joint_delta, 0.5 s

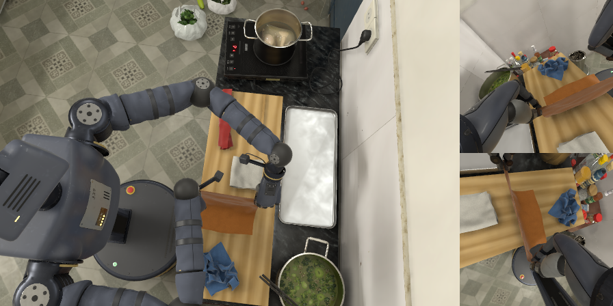R joints 86 6 -94 107 86 -87 155, 343 102 916, -37 48 -80, 46 -65 -60, 0, tips 14 40 125, 16 53 126, 6 45 63, -10 43 56, -22 42 51. L joints 75 33 -78 72 112 -73 -52, 565 105 918, -17 -1 -99, -4 100 0, 0, tips 13 -43 125, 17 -53 126, 7 -45 62, -10 -42 56, -22 -42 51. Torso joints 681. Base. Camera 484 -89 2007, -2 31 -95, 99 11 1

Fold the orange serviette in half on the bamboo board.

R474453476448469518483501t502511497i502489496m500500500r500500500l500500500 L471519505484498501455500t503490497i502511496m500500500r500500500l501501501 B500500500
